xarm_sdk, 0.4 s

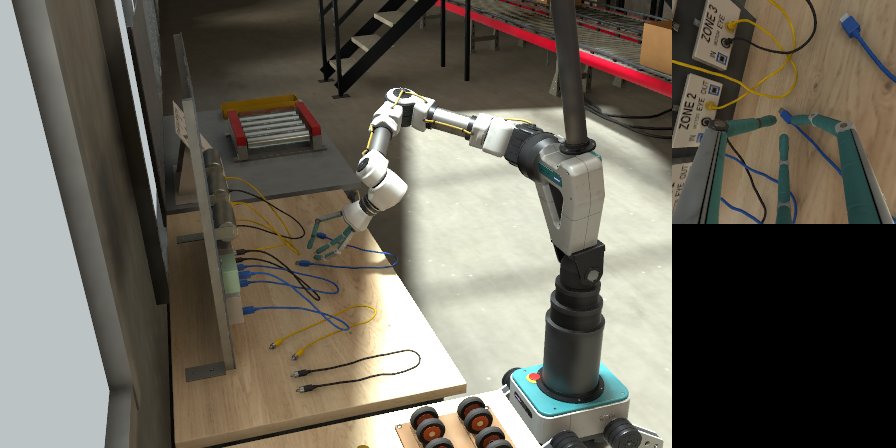R 701 -222 50, 68 -31 -67, -61 27 -74, 26, tips 0 -20 200, 17 10 200, -17 10 199. Base. Camera 1006 1560 986, -18 -88 -43, -97 23 -7
arm.set_servo_cartesian([701.3, -222.4, 49.6, -131.9, -0.1, -114.3])
arm.set_gripper_position(128)
arm.move_thumb(0.0, -19.8, 199.5)
arm.move_index(16.8, 9.6, 199.6)
arm.move_middle(-17.0, 9.7, 199.4)
base.move(0.0, 0.0, 0.0)

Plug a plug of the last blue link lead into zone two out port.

arm.set_servo_cartesian([732.1, -237.8, 23.4, -131.6, -0.2, -116.1])
arm.set_gripper_position(130)
arm.move_thumb(0.0, -20.6, 199.4)
arm.move_index(17.6, 10.1, 199.8)
arm.move_middle(-17.2, 10.4, 199.3)
